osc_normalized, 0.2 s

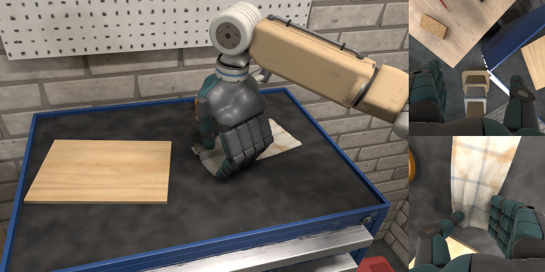R 462 -515 987, 2 -1 -100, -95 31 -2, 60, tips 0 -44 180, 43 42 184, 14 42 184, -14 42 184, -43 42 184. L 655 -26 1133, 0 0 -100, 0 -100 0, 156, tips 0 97 180, 43 -93 183, 14 -93 183, -14 -93 183, -43 -93 183. Camera 230 3 1456, 38 -70 -61, -87 -50 4

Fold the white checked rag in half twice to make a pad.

[0.027, -0.023, 0.083, 0.000, 0.000, 0.000, 0.24, 0.000, 0.000, 0.000, 0.000, -0.007, 0.001, 0.000, -0.007, 0.001, 0.000, -0.007, 0.001, 0.000, -0.007, 0.001, 0.000, 0.000, 0.000, 0.000, 0.000, 0.000, -1.00, 0.000, 0.000, 0.000, 0.000, 0.000, 0.000, 0.000, 0.000, 0.000, 0.000, 0.000, 0.000, 0.000, 0.000, 0.000]
